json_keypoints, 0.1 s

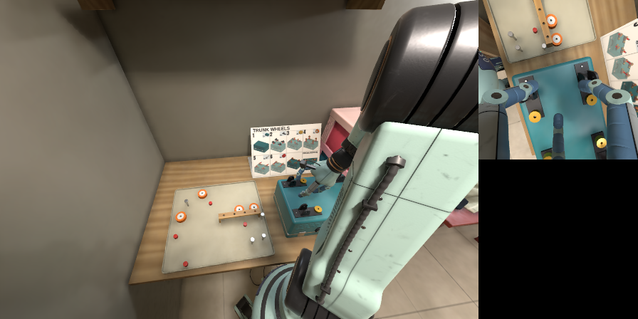R 182 -274 244, 29 17 -94, 29 -95 -8, 72, tips 0 -44 146, 38 22 147, -38 22 147. Base. Camera 38 161 757, 58 -44 -69, -60 -80 0
{"arm": {"points": [147.1, -294.5, 356.8, 169.2, -230.7, 247.5, 195.4, -318.2, 240.2], "thumb": [0.0, -43.7, 146.4], "index": [37.8, 21.9, 146.5], "middle": [-38.0, 22.2, 146.8]}, "base": [0.0, 0.0, 0.000]}

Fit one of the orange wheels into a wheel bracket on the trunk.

{"arm": {"points": [179.3, -266.3, 347.6, 203.4, -200.5, 240.0, 245.6, -281.6, 238.7], "thumb": [0.0, -44.2, 146.2], "index": [37.8, 21.6, 146.4], "middle": [-38.0, 22.3, 146.7]}, "base": [-0.1, -0.1, 0.000]}
